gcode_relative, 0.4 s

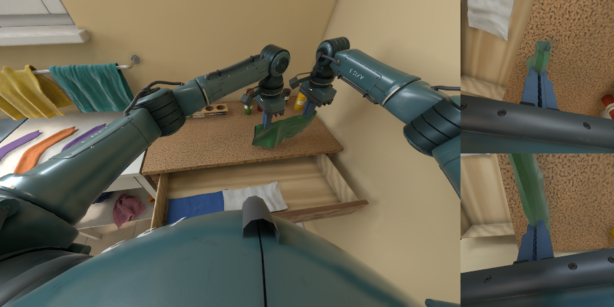R 628 -208 924, 4 -6 -100, 90 44 1, 2. L 551 -56 920, 4 -9 -100, 90 43 0, 2. Base. Camera 106 11 1272, 64 9 -76, 14 -99 0

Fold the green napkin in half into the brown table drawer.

T1 G91 G1 X0.0 Y0.0 Z0.0 A0.0 B0.0 C0.0 S0.8
T2 G91 G1 X0.0 Y0.0 Z0.0 A0.0 B0.0 C0.0 S3.3
M100 (base) -21.3 1.5 -8.9
